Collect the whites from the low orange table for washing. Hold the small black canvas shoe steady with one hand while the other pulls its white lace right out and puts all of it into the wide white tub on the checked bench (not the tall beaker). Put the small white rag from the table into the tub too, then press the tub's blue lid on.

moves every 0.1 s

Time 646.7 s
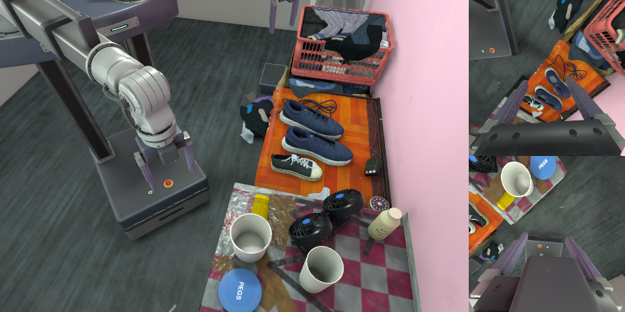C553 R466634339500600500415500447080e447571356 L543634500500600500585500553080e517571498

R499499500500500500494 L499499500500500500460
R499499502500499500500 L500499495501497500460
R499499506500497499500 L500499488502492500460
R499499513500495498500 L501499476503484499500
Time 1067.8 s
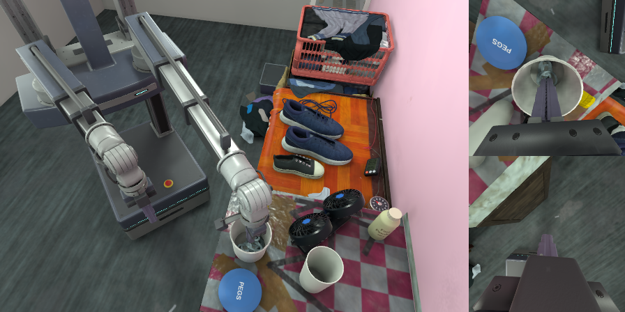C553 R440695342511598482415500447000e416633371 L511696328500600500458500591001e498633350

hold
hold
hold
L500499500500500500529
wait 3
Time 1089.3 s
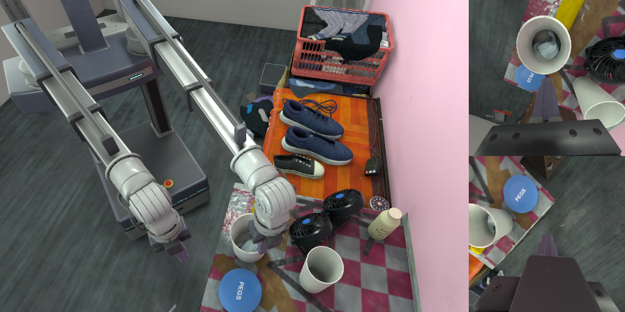C553 R471678306511599491409507459000e445616334 L517678312497600493594506535000e507616339

R541499454503505499500 L509498475497501501500
R537499458503505499500 L509498477497501501500
R528499468503504500500 L507498483
R518498479 L504498489
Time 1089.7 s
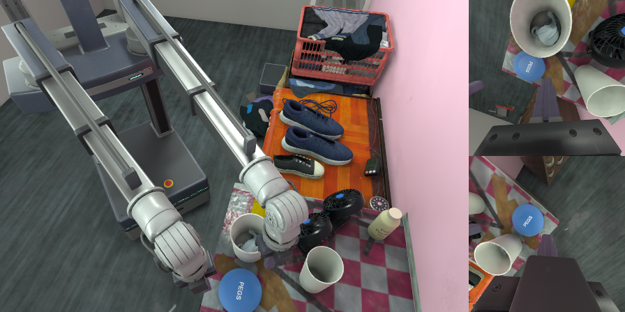C553 R484678291511599495407509465000e460616314 L521678304495599490594508534000e511616332

R509498491 L502498495499500500500
R503498498500501499500
R500498501
hold
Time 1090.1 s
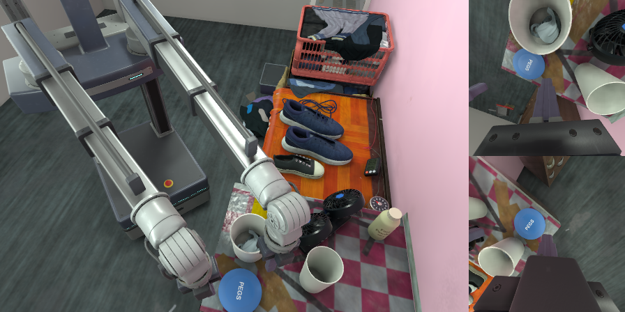C553 R486678289512599495406509466000e462616311 L521678303495599489594508534000e512616331

hold
hold
R498499501
R496499502499499501500
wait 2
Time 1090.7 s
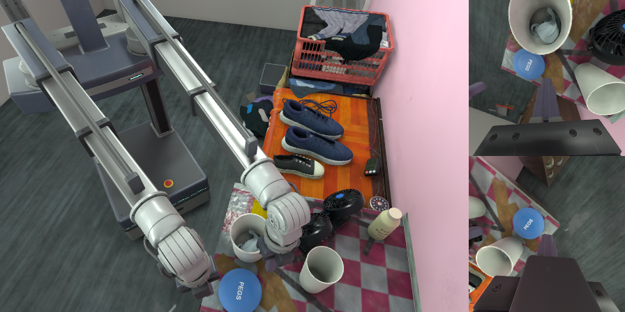C553 R485678289511599494407508465000e462616312 L521678303495599489594508534000e512616331

hold
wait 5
R499499501 L499499501
R499504501e500506500 L499504501e501506500
R500511501e500513500 L499511501e501513500
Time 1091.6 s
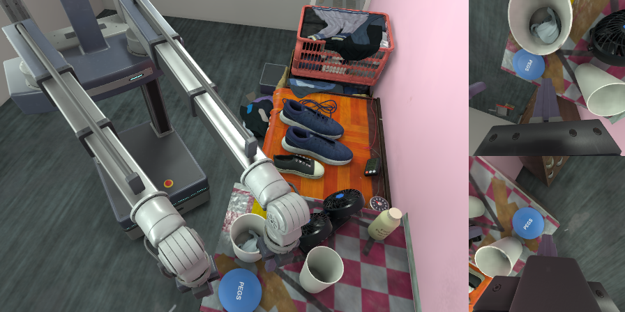C553 R485679289511599494407508465000e462616312 L521679303495599489594508534000e512616331

R500519501e501520499 L500519501e501520500
R500526501e501523499 L500526501e501523499
R499529501e501525499 L500529501e500525498
R499529500e501525499 L499529500e500525498
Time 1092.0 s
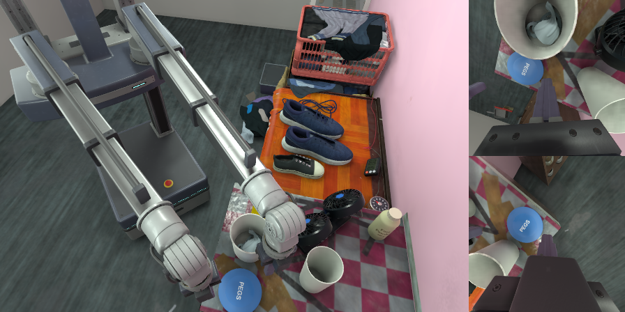C553 R485689290510599495406508465000e462625312 L521689303495599490594508534000e512625331

R499529500e501524499 L499529500e500524499
R500529501e501524499 L500529501e501524499
R500529501e501524500 L500529501e501524500
R500529501e500524500 L500529501e501524500
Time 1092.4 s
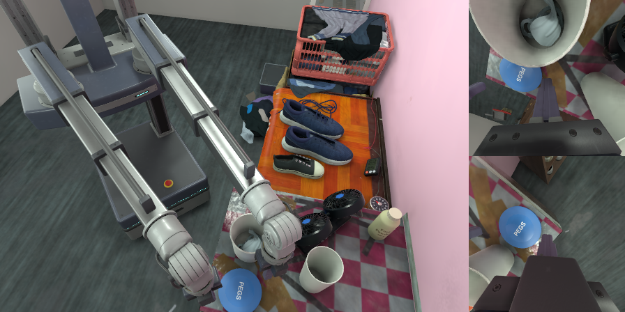C553 R485699289510599495406508465000e462635312 L521699303495599490594508534000e512635331

R499529500e500524499 L499529500e501524500
R499529501e500524499 L499529501e500524500
R499527501e499524500 L499527501e501524500
R500521501e499523501 L500521501e501523501
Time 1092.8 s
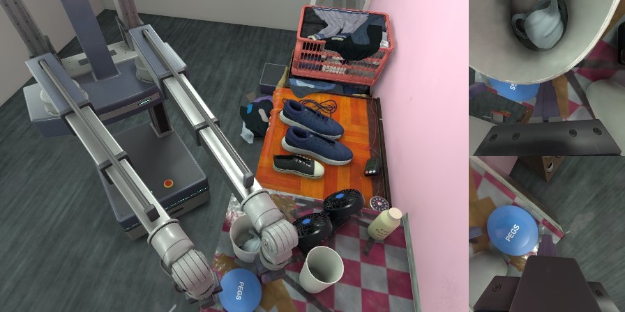C553 R485709290510599495407508465000e462645312 L521709303495599490594508534000e511645331

R500513500e499515500 L500513500e502515501
hold
hold
hold
R502499501 L497499499
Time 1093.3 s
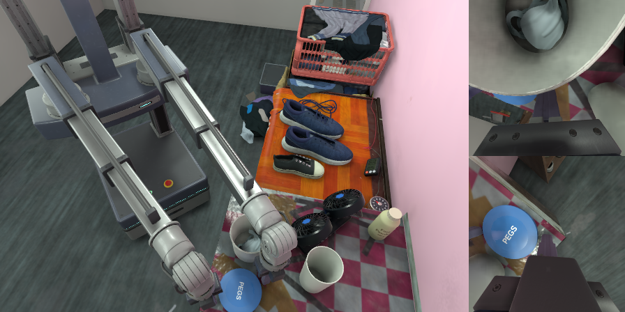C553 R485711290511599494407508465000e462649312 L521711303495599489594508534000e512649331

R504499502 L494499498
R507499503 L492499498
R506500503 L490499497
R504500501 L490499497
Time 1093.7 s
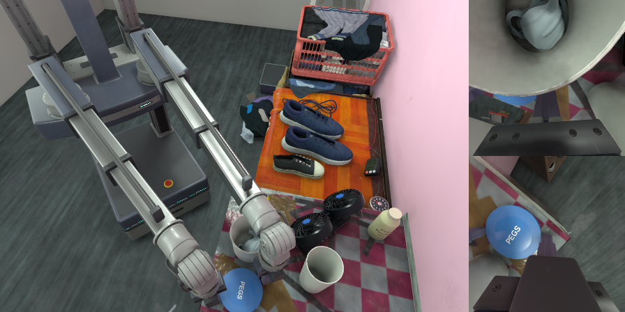C553 R488711291511599494407508465000e464649313 L521711303497599489594506534000e511649331

L490499497
hold
R500500500
hold
R500498500 L489497497
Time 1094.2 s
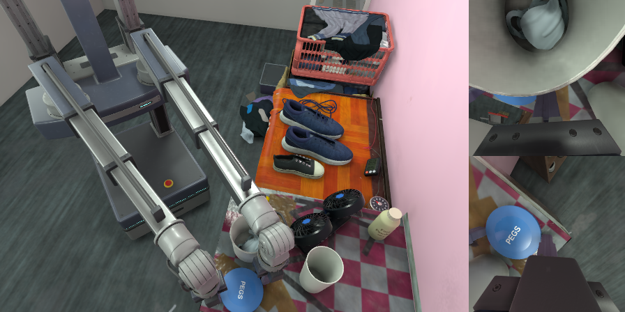C553 R488711291511599494407508465000e464649313 L521711303498599490594506534000e510649331

R499493500e499493500 L489492497e498493499
R500485500e499485500 L491484497e499485499
R502475503e501479501 L495475499e501479500
R503468503e500475501 L496468499e501475501
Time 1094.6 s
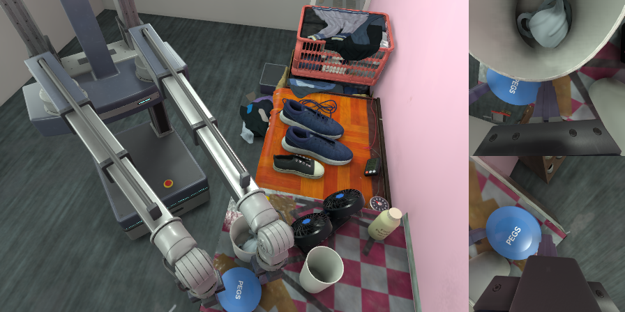C553 R486705290510599494406507466000e464644313 L519705302496599489594507534000e509644331

R503467503e500475502 L496467499e501475501
R503467502e500475501 L496467499e501475500
R503468502e501475501 L496468499e500475500
R503467503e500476501 L496467499e500476500
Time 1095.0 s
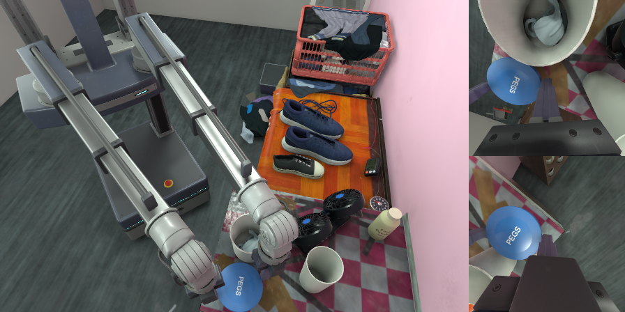C553 R487695290511599494406508466000e463634313 L519695302496599489594508534000e510634331

R503468503e501476501 L496468499e500476499
R503468503e501476501 L496468499e500476499
R503469502e501476500 L496469499e499476499
R503473502e502476500 L496473499e499476498
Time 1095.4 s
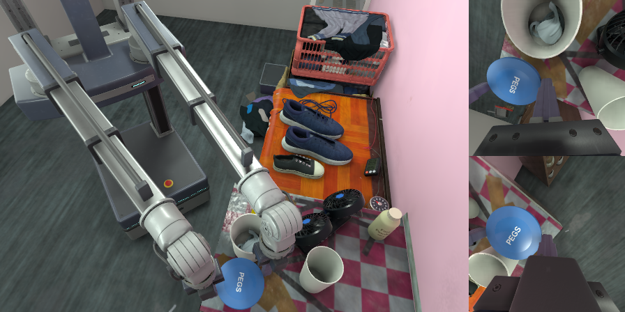C553 R487685290510599494406508466000e464624313 L520685302496599489594508534000e510624331

R503481503e502483500 L496481499e499483498
hold
hold
hold
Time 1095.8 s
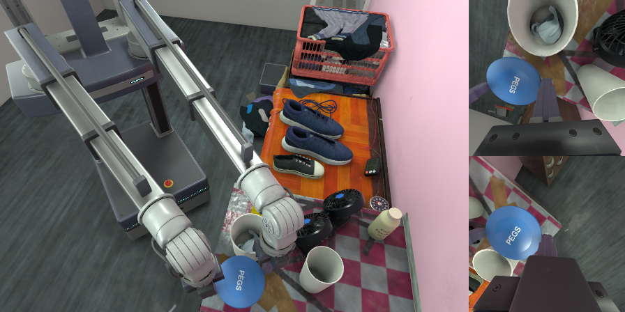C553 R487682290510599494406507466000e464619313 L520682302496599490594507534000e510619331

hold
hold
R504498506 L496498503
R505498511 L497498507
R506498519 L499498515
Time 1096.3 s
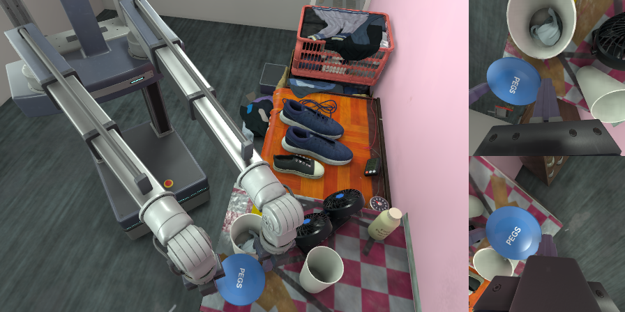C553 R487682292510599494406507466000e464619314 L520682304496599490594507534000e510619332

R508498525 L501498521
R509498530 L502498527
R510498533 L502498529
R509498534 L502498530
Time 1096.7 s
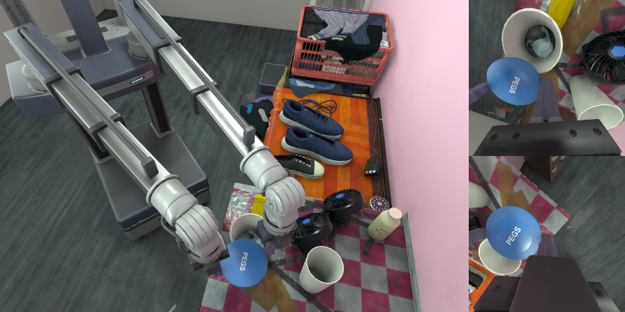C553 R490682302510599494406507466000e466619323 L522682315496599489594507534000e511619342

R509498533 L503498529
R510498533 L503498529
R510498532 L503498529
R509498532 L502498528
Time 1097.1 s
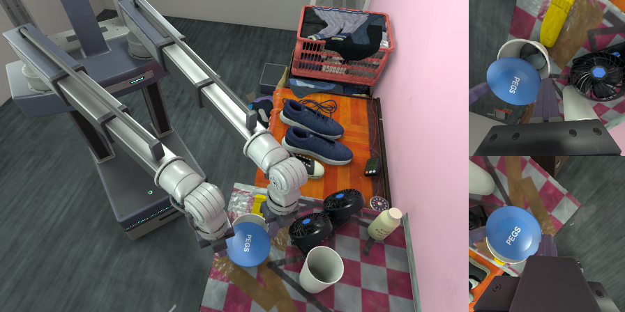C553 R492682314510599494406507466000e467619334 L525682327496599489594507534000e513619353

R508498529 L501498525
R507498523 L500498519
R506498517 L499498513
L498498506
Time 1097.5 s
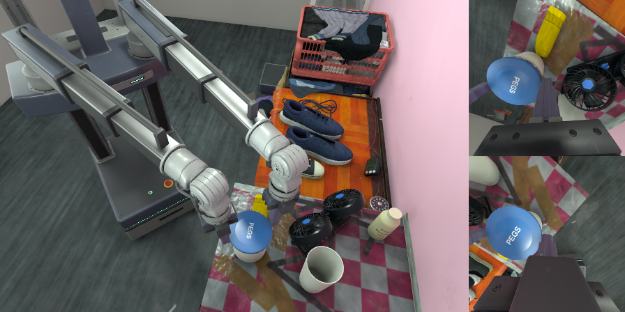C553 R494682322510599494406507466000e469619342 L527682334496599489594507534000e514619361

R503498505
hold
hold
R503500502 L496500498
R503505502e501506500 L496505498e500506499
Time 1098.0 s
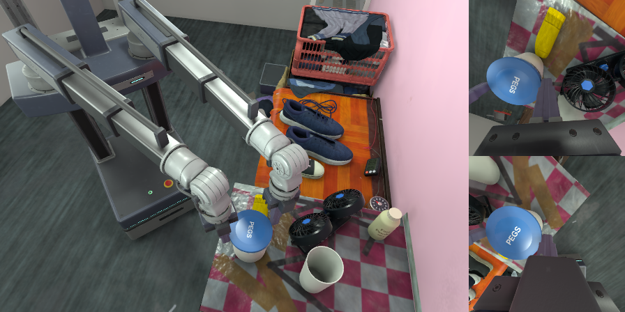C553 R494682322510599494406507466000e469620342 L527682334496599490594507534000e514620361

R503509502e501511500 L496509498e499511499
R503509502e501510500 L495508499e499510499
L495503499
L495499498
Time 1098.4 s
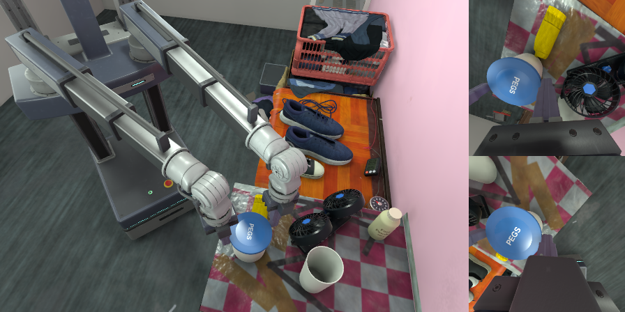C553 R494685322510599494406507466000e469623342 L527685334496599490594507534000e514623361

R502498503
hold
hold
R501498501 L498498499
R499498501 L500498500
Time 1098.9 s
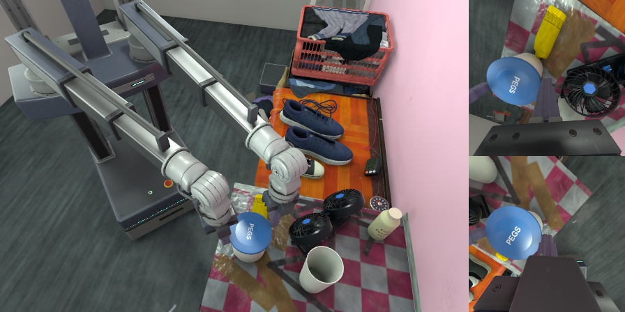C553 R494685322510599494406507466000e469623342 L527685334496599490594507534000e514623361

R498498500 L501498501
R496499499 L502498501
L502498501
hold
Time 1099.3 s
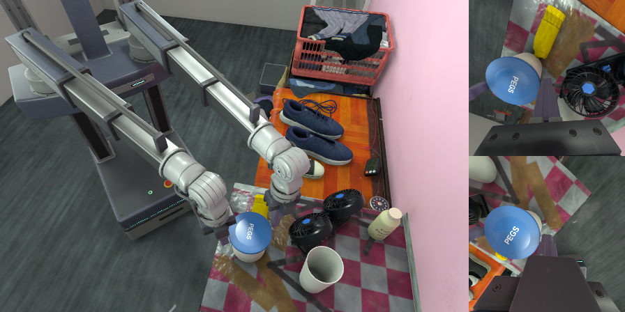C553 R493685322511599494407508465000e467623342 L528685334495599489594508533000e516623361

hold
R499498501
R499494501e499495500 L500494501e501495500
R499487500e500488500 L500487501e501488500
R500482500e500484499 L499482501e501484500
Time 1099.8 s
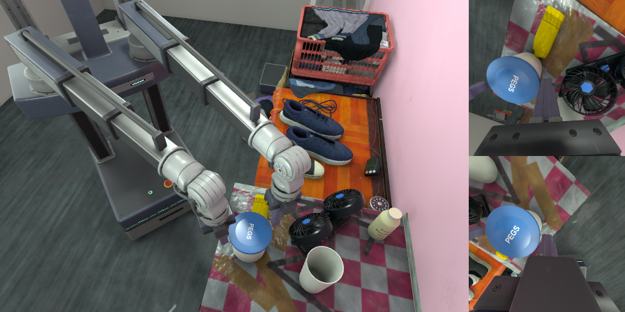C553 R493683322511599494407508465000e467621342 L528683334495599489594508534000e516621362

R500484500e500485499 L499484500e501485500
L499491500
R499497501
hold
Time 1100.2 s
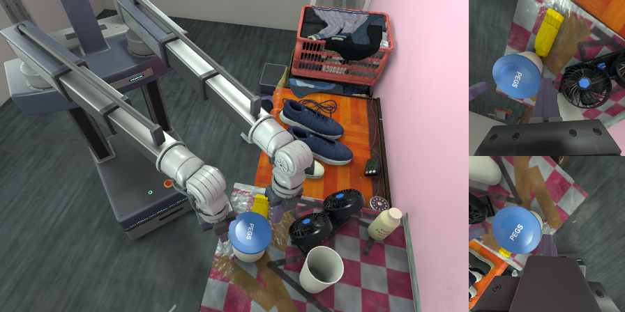C553 R493680322511599494407508465000e467617342 L528680334495599489594508534000e516617361

hold
hold
R494498500498499499500 L497499500501499500540
R487498499496498498500 L494499498501498500540
R475497498493497497500 L489499496502497500540
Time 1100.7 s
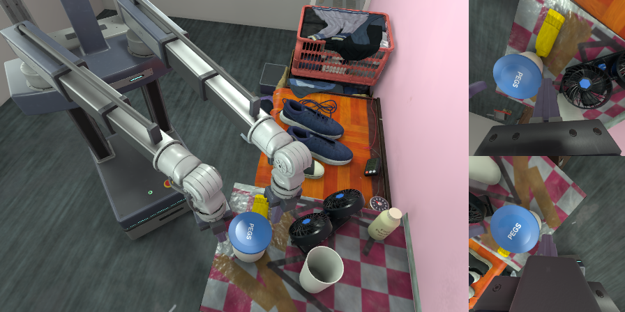C553 R491679321512599492407508464000e464617343 L527680334495599490593508535000e515617361

R466495497490496497500 L484499495503495499540
R460493497487495496500 L481499494504494499540
R457491497486494496500 L480499494504493499540
R455490496486494496500 L479499493504493499538
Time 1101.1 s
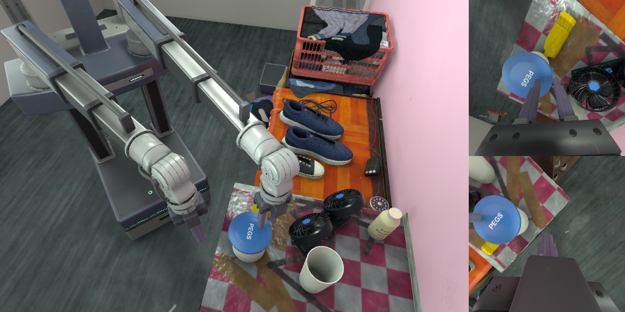C553 R476678320518596478410507457000e447617351 L520680332497600494591505542030e508617356

R456489496486494496500 L479499493503493498500
R457488496486494497500 L481499494503494498500
R461488497487495497500 L482499494503494499500
R470490498490496498500 L487499496503495499500
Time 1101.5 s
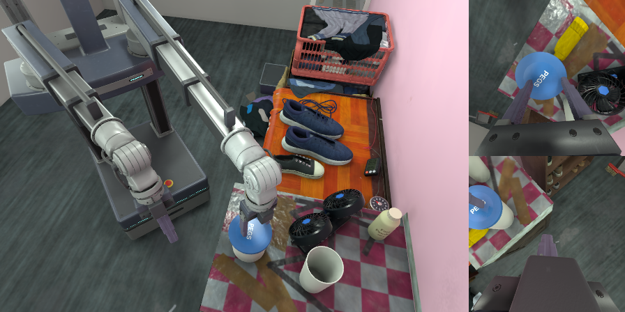C553 R460673319525589463414502449000e427617361 L513680329499600499587501550059e501617352

R480492499493498499500 L491499497
R491495499 L496499499
R497498500498500500500
R499499500
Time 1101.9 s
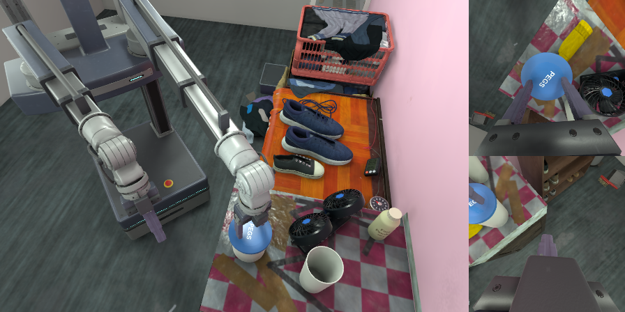C553 R454672318526587457415500447000e421617364 L510680328500600500585500552059e498617350

hold
L500498500500499500500
hold
hold
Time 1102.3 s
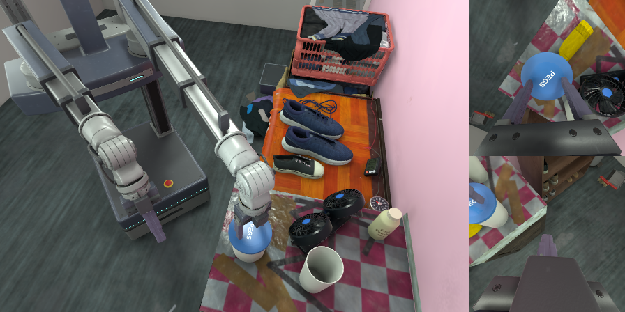C553 R454672318526586457415499447000e421617364 L510680328500600500585500553059e498617350

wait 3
R500499501
hold
hold
R499499501 L499499501
hold
hold
R500501500 L500501500
R500507500e500508499 L500507500e500508499
